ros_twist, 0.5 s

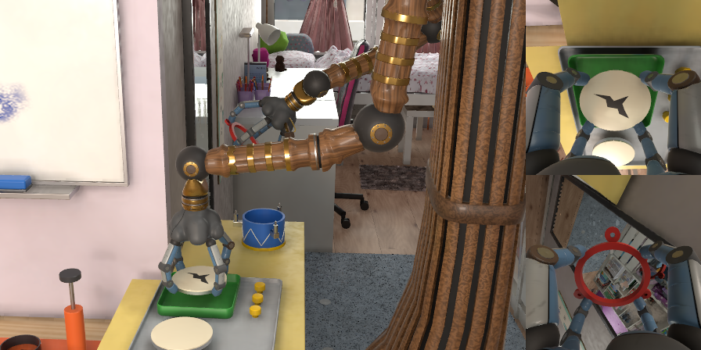R 512 -350 228, 76 -7 -65, 63 -21 75, 129, tips 0 -77 179, 74 -1 179, 0 72 179, -74 -1 179. L 539 275 63, 0 0 -100, -68 -73 0, 122, tips 0 75 179, 69 1 179, 0 -67 178, -72 0 179. Camera 209 1738 829, 11 -94 -32, -99 -12 0

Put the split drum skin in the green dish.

right_twist: {linear: {x: 0.000, y: 0.000, z: 0.000}, angular: {x: 0.00, y: 0.00, z: 0.00}}
right_gripper: {position: 0.114}
right_thumb: {thumb_x: 0.000, thumb_y: 0.000, thumb_z: 0.000}
right_index: {index_x: 0.000, index_y: 0.000, index_z: 0.000}
right_middle: {middle_x: 0.000, middle_y: 0.000, middle_z: 0.000}
right_ring: {ring_x: 0.000, ring_y: 0.000, ring_z: 0.000}
left_twist: {linear: {x: 0.001, y: -0.001, z: -0.070}, angular: {x: 0.00, y: 0.00, z: 0.00}}
left_gripper: {position: 0.107}
left_thumb: {thumb_x: 0.000, thumb_y: 0.009, thumb_z: 0.000}
left_index: {index_x: 0.015, index_y: -0.002, index_z: 0.004}
left_middle: {middle_x: 0.000, middle_y: -0.012, middle_z: 0.005}
left_ring: {ring_x: -0.012, ring_y: 0.003, ring_z: 0.004}
